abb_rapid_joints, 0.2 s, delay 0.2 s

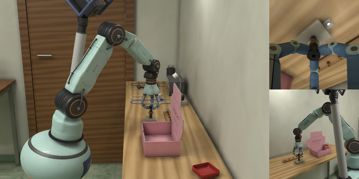R joints -46 20 103 -10 49 27, 321 346 73, 1 1 -100, 90 43 1, 17, tips 0 -17 132, 13 9 132, -14 9 132. Torso joints 162. Base. Camera 394 -1421 681, -9 96 -27, 100 9 0
MoveAbsJ [-46.3,19.8,103.1,-10.4,48.9,26.8], vmax, fine, tool0;
g_MoveTo 17.2;
Set_thumb [0.0,-17.2,131.7];
Set_index [13.2,8.8,131.9];
Set_middle [-14.3,8.6,131.8];
Set_torso [162.1];
Set_base [0.0,0.0,0.0];

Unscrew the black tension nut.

MoveAbsJ [-46.1,19.7,103.1,-10.2,49.1,-23.7], vmax, fine, tool0;
g_MoveTo 2.8;
Set_thumb [0.0,-11.2,127.9];
Set_index [4.8,2.9,125.4];
Set_middle [-5.5,3.2,125.8];
Set_base [-0.1,0.0,0.0];
